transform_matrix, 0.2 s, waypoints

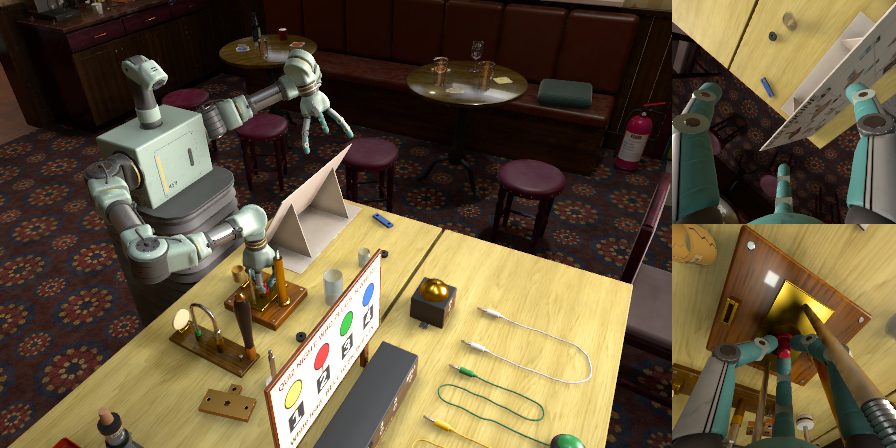R 475 -109 71, 2 0 -100, 100 -1 2, 17, tips 0 -17 147, 14 8 147, -14 8 147. L 463 301 362, 32 6 -94, -38 -90 -19, 142, tips 0 82 147, 71 -41 147, -71 -41 147. Base. Camera 1232 -928 1085, -42 69 -59, 87 50 -3
right matrix: 0.011 1.000 0.019 0.475 1.000 -0.011 0.002 -0.109 0.003 0.019 -1.000 0.071; gripper: 0.017; thumb: 0.000 -0.017 0.147; index: 0.014 0.008 0.147; middle: -0.014 0.008 0.147
left matrix: 0.867 -0.381 0.322 0.463 -0.421 -0.905 0.062 0.301 0.267 -0.189 -0.945 0.362; gripper: 0.142; thumb: 0.000 0.082 0.147; index: 0.071 -0.041 0.147; middle: -0.071 -0.041 0.147
base: 0.000 0.000 0.000

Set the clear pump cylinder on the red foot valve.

right gripper: 0.049; thumb: 0.000 -0.036 0.147; index: 0.031 0.018 0.147; middle: -0.030 0.017 0.147
left matrix: 0.867 -0.381 0.322 0.463 -0.421 -0.905 0.062 0.300 0.267 -0.189 -0.945 0.363
